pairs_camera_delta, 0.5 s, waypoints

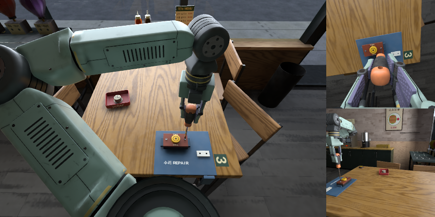R 87 17 493, 0 64 77, 98 14 -12, 30. Base. Head 0 50. Camera 596, 0 -64 -77

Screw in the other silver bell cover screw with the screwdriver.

position x=+1 y=+6 z=+5 rotation rx=-0.4 ry=-27.6 rz=-32.6 grip=-9
